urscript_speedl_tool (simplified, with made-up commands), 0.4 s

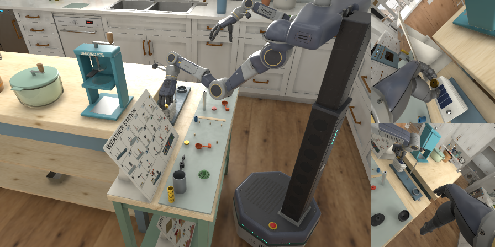R 196 588 1580, -17 99 -3, -97 -17 -19, 96, tips 15 -12 123, 21 106 124, 4 106 125, -13 107 122, -28 104 102. L -123 788 1197, 0 100 0, 35 0 94, 30, tips 15 -25 124, 23 -69 125, 6 -69 125, -10 -40 66, -22 -39 60. Base. Camera 1705, -1 61 80, 100 2 0

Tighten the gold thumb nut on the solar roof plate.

right: speedl(in_tool([0.001, -0.001, -0.001, 0.00, 0.00, 0.00]), a=5)
right: rq_move(0)
right: set_thumb([0.000, 0.000, 0.000])
right: set_index([0.000, 0.000, 0.000])
right: set_middle([0.000, 0.000, 0.000])
right: set_ring([0.000, 0.000, 0.000])
right: set_little([0.000, 0.000, 0.000])
left: speedl(in_tool([-0.002, -0.001, 0.000, 0.00, 0.00, -0.01]), a=5)
left: rq_move(177)
left: set_thumb([0.000, 0.000, 0.000])
left: set_index([0.000, 0.000, 0.000])
left: set_middle([0.000, 0.000, 0.000])
left: set_ring([0.000, 0.000, 0.000])
left: set_little([0.000, 0.000, 0.000])
set_base([0.000, 0.000, 0.000])
